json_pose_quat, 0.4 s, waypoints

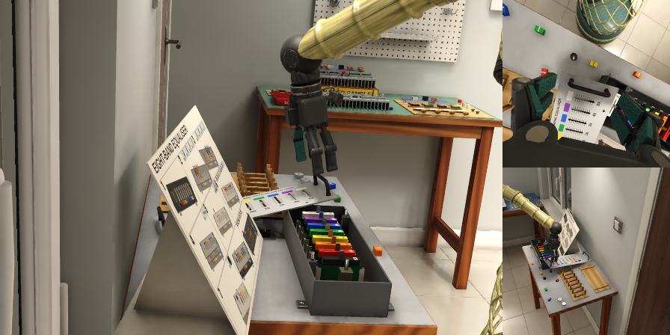R 466 -539 134, -13 18 -97, 71 71 4, 100. Camera 1751 52 517, -83 -48 -28, -52 85 7
{"arm": {"position": [0.466, -0.539, 0.134], "rotation": [0.096, -0.377, -0.919, -0.060], "gripper": 0.100}}

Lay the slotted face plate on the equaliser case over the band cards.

{"arm": {"position": [0.462, -0.524, 0.094], "rotation": [0.094, -0.381, -0.918, -0.058]}}
